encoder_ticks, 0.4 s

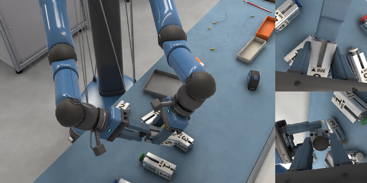R joints -6 64 44 58 -91 -160, 744 48 152, 6 86 -51, -1 -52 -86, 35. L joints -1 71 40 32 -108 102, 745 92 134, 0 -50 -87, -100 0 0, 40. Torso joints 487. Camera 1245 -43 870, -68 11 -73, 16 99 0
1976,2773,2554,2702,1015,223,35,2036,2857,2501,2408,823,3207,40,487

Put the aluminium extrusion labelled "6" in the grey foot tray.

1975,2772,2555,2702,1015,223,26,2036,2857,2503,2408,822,3208,30,487
